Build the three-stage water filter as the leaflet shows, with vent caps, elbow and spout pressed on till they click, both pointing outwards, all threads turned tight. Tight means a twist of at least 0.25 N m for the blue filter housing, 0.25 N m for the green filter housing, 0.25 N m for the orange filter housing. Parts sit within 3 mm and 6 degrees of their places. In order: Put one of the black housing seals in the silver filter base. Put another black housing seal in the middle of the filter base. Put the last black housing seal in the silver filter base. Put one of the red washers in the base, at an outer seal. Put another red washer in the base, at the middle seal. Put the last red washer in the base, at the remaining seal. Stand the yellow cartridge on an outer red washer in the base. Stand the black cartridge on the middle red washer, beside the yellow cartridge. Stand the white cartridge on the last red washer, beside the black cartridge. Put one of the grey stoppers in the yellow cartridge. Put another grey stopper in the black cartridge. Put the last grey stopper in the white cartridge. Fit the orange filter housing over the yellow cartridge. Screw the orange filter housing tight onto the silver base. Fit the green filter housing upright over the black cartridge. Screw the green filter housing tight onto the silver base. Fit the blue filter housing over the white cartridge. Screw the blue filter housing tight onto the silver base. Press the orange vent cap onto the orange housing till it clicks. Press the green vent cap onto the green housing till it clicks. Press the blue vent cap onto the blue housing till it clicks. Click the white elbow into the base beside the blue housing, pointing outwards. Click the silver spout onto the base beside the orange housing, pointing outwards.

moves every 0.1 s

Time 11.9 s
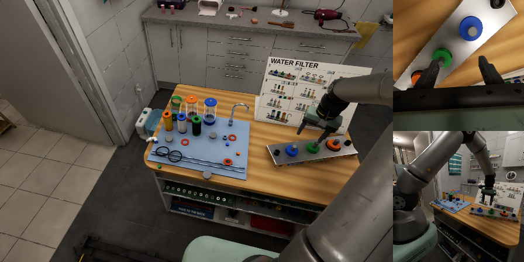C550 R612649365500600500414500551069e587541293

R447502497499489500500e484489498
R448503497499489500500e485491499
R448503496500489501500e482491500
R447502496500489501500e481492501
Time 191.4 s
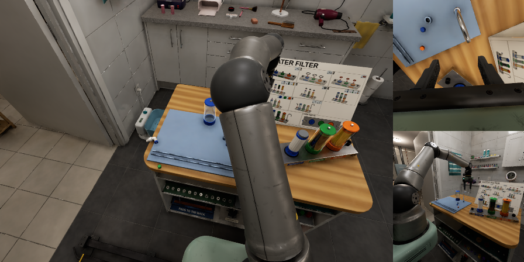C550 R557628392501600500548500588067e520549312

R457503518500468501500
R457503518500468501500
R457503518501467500500
R457502518501467500500
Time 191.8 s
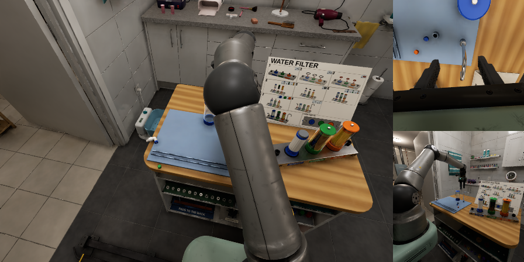C550 R538629400500600500498500600067e517552314

R457502518500467500500
R462508517500467500500e493518511
R470516513500467501500e494517510
R480517508500474501500
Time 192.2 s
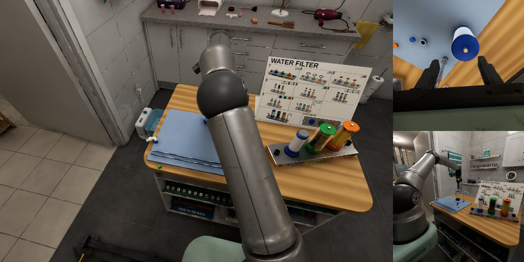C550 R521633407500600500449500586067e514559318

R492509504500488500500
R498502501500497500500
hold
hold
hold
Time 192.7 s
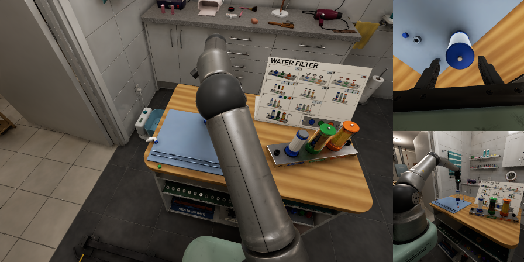C550 R519636408500600500439500579067e514561320

hold
R500501500
R500502501
hold
R501500500
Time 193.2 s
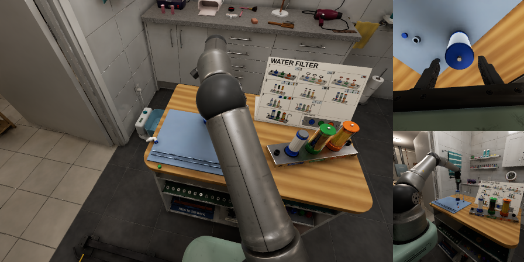C550 R519636408500600500439500580067e514561320

hold
R500501500500500500506
R499512501
R498524501
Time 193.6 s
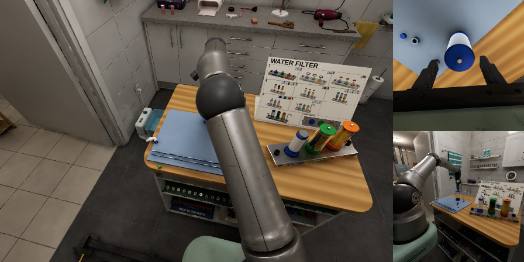C550 R518640409500600500439500580073e514562320

R499526500
R500521500
R501512500
hold
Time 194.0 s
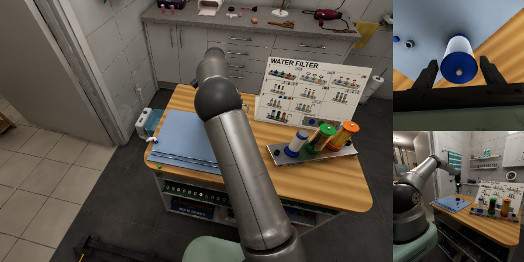C550 R518647409500600500439500580073e513565322

hold
hold
R499500500500500500476
hold
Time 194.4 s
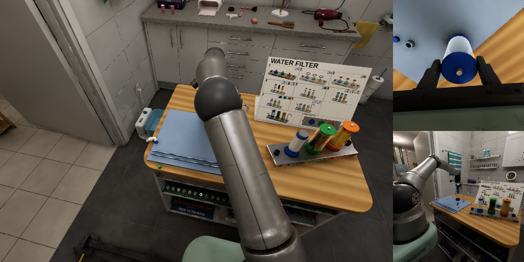C550 R518647409500600500439500580056e513565322

R500500500
hold
R501498500500499500500
R500481500500490500491
R500460500500479500500
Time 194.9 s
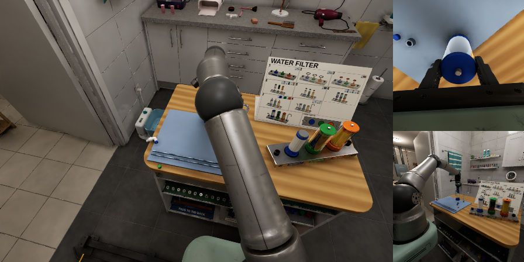C550 R518644408500600500434500575056e514563321

R501451499501472500500
R503454498500468500500
R506458496500467500500
R511463495500467500500
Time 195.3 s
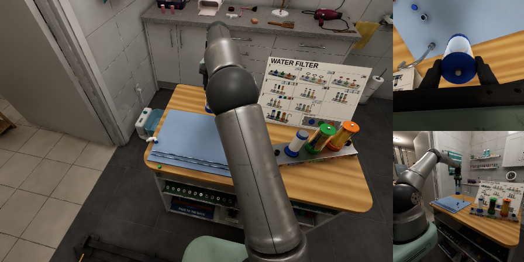C550 R520623408500600500407500537056e519555317

R515467491500467500500
R518472489500467500500e511483489
R523476487500467500500
R527481485499467499500
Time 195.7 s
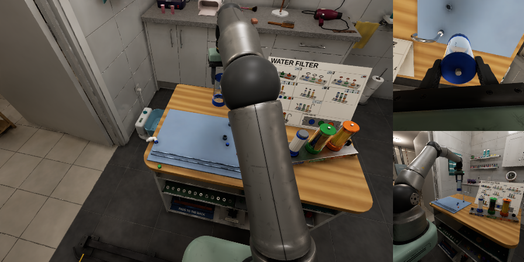C550 R528610403500600501401500486056e526547312

R532485481500467500500
R535489479500467500500
R539493477500467500500
R541497477500467500500
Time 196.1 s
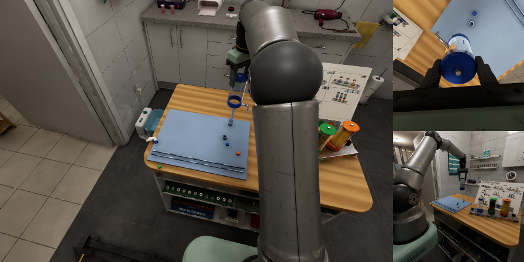C550 R544606394500600500421500439056e534537304

R542497476500467500500
R542496475500466499500
R542497475500466499500
R542497476499467500500
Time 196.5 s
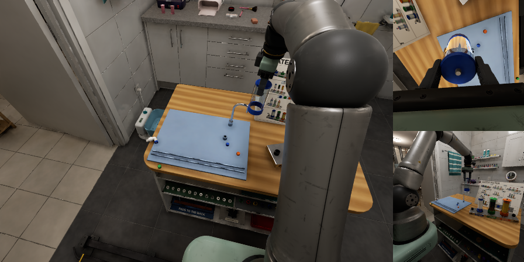C550 R563604383500600501462501408056e544530295

R542497476499467500500
R542497475500467500500
R542497475500467500500e513492485
R542497476500467500500
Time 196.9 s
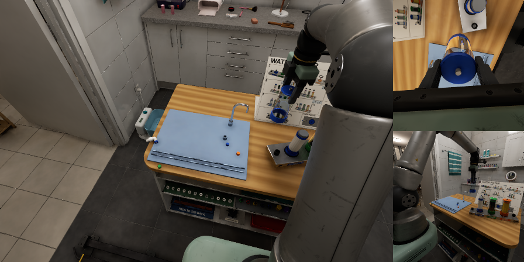C550 R581603372500600500512500401056e551526288

R542497477500466499500
R542498476500466499500
R535506480500467500500
R525515485500469500500
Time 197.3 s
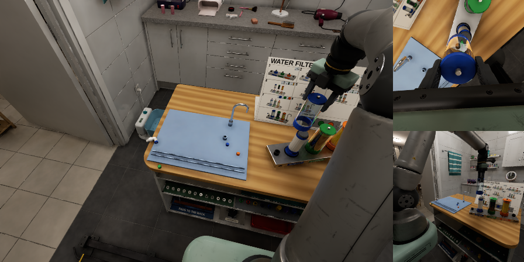C550 R599604362500600500560500420056e558525284

R514512492500480500500
R504504497500493500500
hold
hold
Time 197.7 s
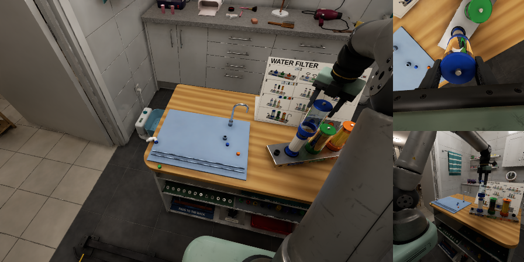C550 R603607359500600500573500432056e560525283

R500508501500500500500
R500518502
R500526502
R500530500
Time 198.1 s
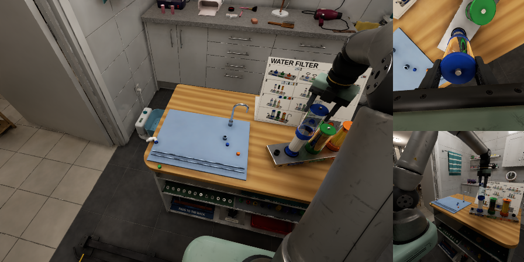C550 R603614360500600500573500432056e561526285

R500537500
R500543500
R500541500
R500535500
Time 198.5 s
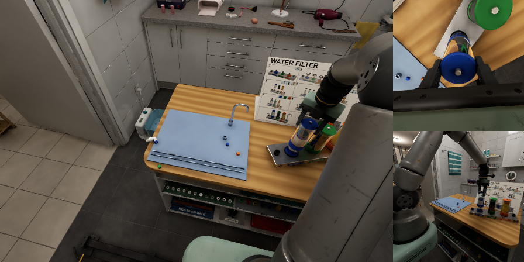C550 R603632360500600500573500432056e564530291

R500525500
R500516499
R500507499
hold
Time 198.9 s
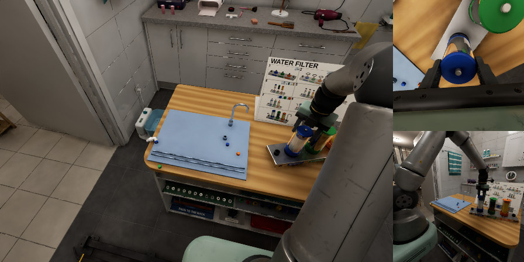C550 R603640360500600501573501432056e565532294

hold
R501503501500523499500
R501503501500546500500
R501503501500554500500
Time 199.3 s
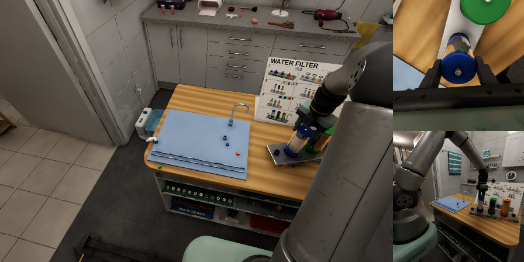C550 R603640360500600501546501411056e563532295

R501502501500554500500
R501502501500555500500
R501502501500555500500
R501502501500555501500
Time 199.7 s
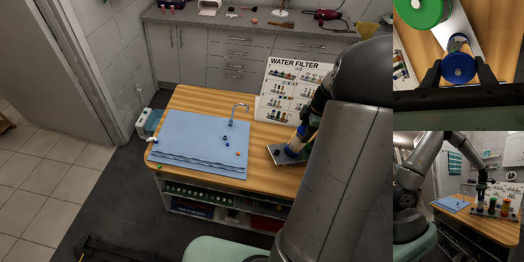C550 R603640360501600501465501406056e558533297

R501502500500555501500
R501502500500555501500e486505510
R501502500500555501500
R501502500500555501500
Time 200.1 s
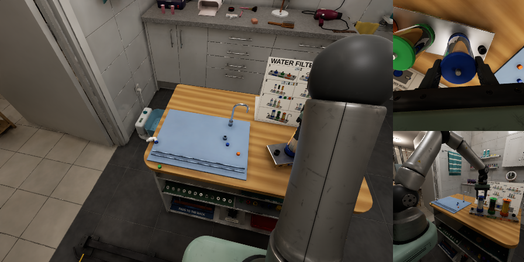C550 R603640360501600501407501464056e552534301

R501502500500555501500
R501502500500555501500
R500502500501555501500e485509511
R500502500501554501500
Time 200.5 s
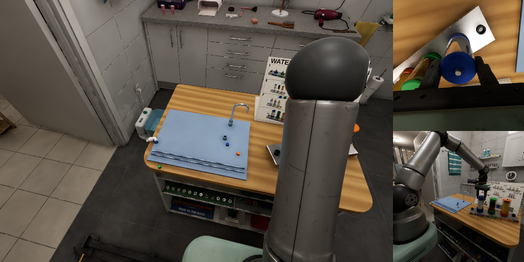C550 R603640360501600500411501545056e546537305

R500502500501555501500
R500502500501555501500
R500501500501555501500e484511512
R500501500501555501500
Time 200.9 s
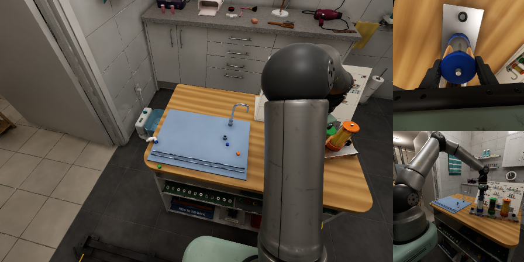C550 R603640360500600499473501596056e539541310

R500501501501555500500
R500501501501555500500
R500501501501555500500e484515511
R500501501501555499500
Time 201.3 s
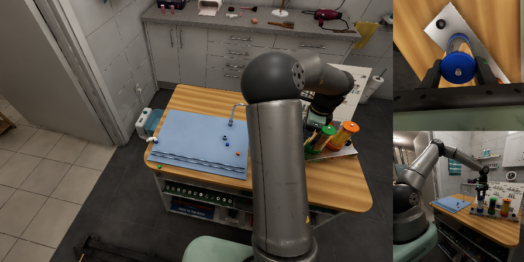C550 R603640360500600500554501584056e532547315

R500501501501554499500
R500501501501554499500
R501501501501555499500e485519512
R501501501500555499500
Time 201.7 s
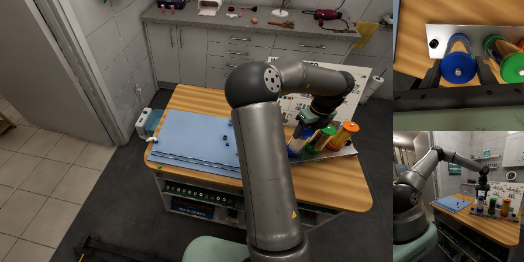C550 R603640360499600500599501516056e527554319

R501501501500555499500
R501501501500555499500e488520510
R501501501500551499500
R501500501500532499500
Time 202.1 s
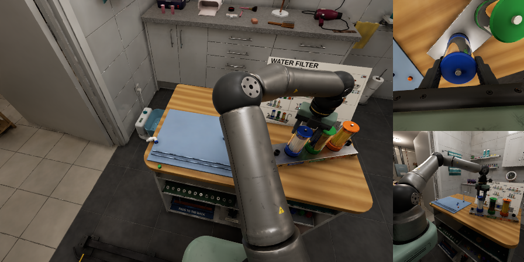C550 R603640360500600501580501440056e522562323

hold
hold
hold
R501501501500501500511
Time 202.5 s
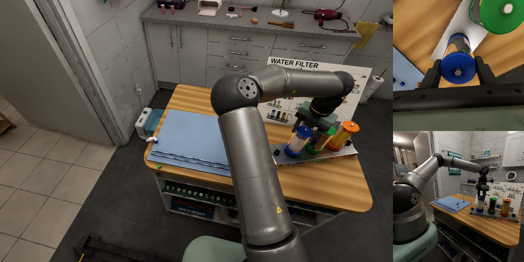C550 R603640360500600501574501432056e522563324

hold
hold
hold
R500499500500487499500
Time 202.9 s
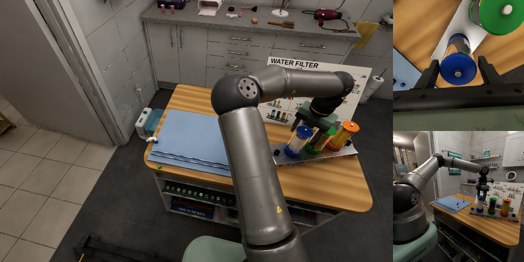C550 R603640360500600501575500434067e522563324

R500500500500465499500e504491495
R500500500500451500500
R500499500500447500500
R500499500500446500500e510483491
